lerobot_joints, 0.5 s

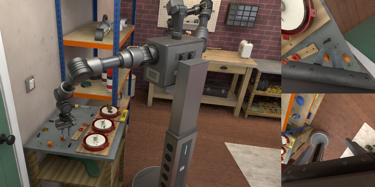R joints -29 137 39 127 -64 31 162, 411 -342 452, 0 0 -100, 0 -100 0, 110. L joints 50 91 -102 90 -38 1 -94, 225 675 69, 0 0 -100, 5 100 0, 24. Torso joints 921. Base. Camera -910 1109 949, 67 -60 -44, -63 -77 7
{"right_j1.pos": -28.9, "right_j2.pos": 137.1, "right_j3.pos": 39.4, "right_j4.pos": 126.7, "right_j5.pos": -63.7, "right_j6.pos": 31.1, "right_j7.pos": 161.8, "right_grip.pos": 100, "left_j1.pos": 50.3, "left_j2.pos": 91.5, "left_j3.pos": -102.2, "left_j4.pos": 90.3, "left_j5.pos": -38.1, "left_j6.pos": 0.9, "left_j7.pos": -93.8, "left_grip.pos": 22, "t1.pos": 920.6, "forward.pos": 0.0, "left.pos": 0.0, "turn_left.pos": 0.0}

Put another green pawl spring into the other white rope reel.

{"right_j1.pos": -28.9, "right_j2.pos": 137.1, "right_j3.pos": 39.5, "right_j4.pos": 126.7, "right_j5.pos": -63.7, "right_j6.pos": 31.1, "right_j7.pos": 161.8, "right_grip.pos": 100, "left_j1.pos": 48.4, "left_j2.pos": 88.5, "left_j3.pos": -103.0, "left_j4.pos": 80.9, "left_j5.pos": -35.7, "left_j6.pos": 6.2, "left_j7.pos": -92.6, "left_grip.pos": 22, "t1.pos": 920.6, "forward.pos": -0.1, "left.pos": 0.0, "turn_left.pos": 0.0}
